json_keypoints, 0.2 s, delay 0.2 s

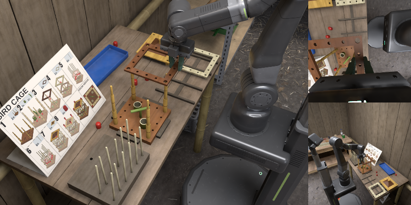R 359 55 235, 0 -1 -100, -100 1 0, 23. Base. Camera 10 929 1081, 30 -60 -75, -89 -45 0
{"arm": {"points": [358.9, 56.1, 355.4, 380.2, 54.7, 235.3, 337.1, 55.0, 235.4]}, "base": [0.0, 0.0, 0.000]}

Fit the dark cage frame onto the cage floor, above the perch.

{"arm": {"points": [381.3, 128.5, 349.1, 391.5, 128.3, 229.1, 371.5, 128.4, 229.1]}}
